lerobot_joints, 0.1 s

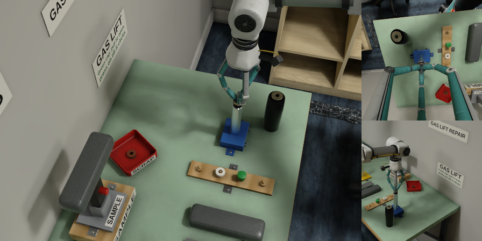R joints 123 24 -120 77 -61 80 125, 601 -64 190, 1 0 -100, -15 99 0, 8, tips 0 -11 198, 9 4 198, -9 4 198. Torso joints 295. Camera -22 435 1160, 53 -27 -80, -50 -87 -3
{"j1.pos": 123.3, "j2.pos": 24.2, "j3.pos": -119.6, "j4.pos": 77.4, "j5.pos": -61.1, "j6.pos": 80.3, "j7.pos": 125.5, "grip.pos": 4, "thumb_x.pos": 0.0, "thumb_y.pos": -10.8, "thumb_z.pos": 198.5, "index_x.pos": 8.9, "index_y.pos": 4.5, "index_z.pos": 198.2, "middle_x.pos": -8.9, "middle_y.pos": 4.5, "middle_z.pos": 198.5, "t1.pos": 295.0}

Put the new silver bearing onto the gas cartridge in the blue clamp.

{"j1.pos": 122.0, "j2.pos": 24.0, "j3.pos": -120.2, "j4.pos": 77.5, "j5.pos": -61.6, "j6.pos": 79.4, "j7.pos": 125.5, "grip.pos": 0, "thumb_x.pos": 0.0, "thumb_y.pos": -0.8, "thumb_z.pos": 195.5, "index_x.pos": -4.1, "index_y.pos": -2.6, "index_z.pos": 193.2, "middle_x.pos": 4.1, "middle_y.pos": -2.5, "middle_z.pos": 193.5, "t1.pos": 293.6}
